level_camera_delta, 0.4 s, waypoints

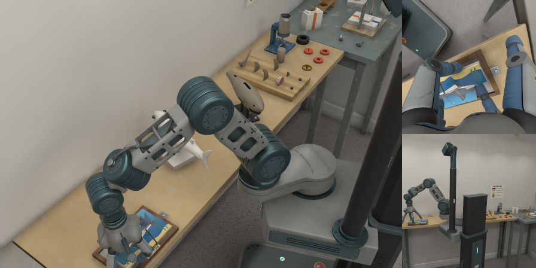R -192 1007 648, 8 99 6, -95 5 32, 44, tips 0 -32 157, 99 0 156, 0 31 157, -99 0 156. Base. Camera 1058, 0 67 74, 100 1 0

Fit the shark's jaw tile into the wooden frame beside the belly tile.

R500503500499500500485t500509497i500500500m500485495r500500500 B500500500
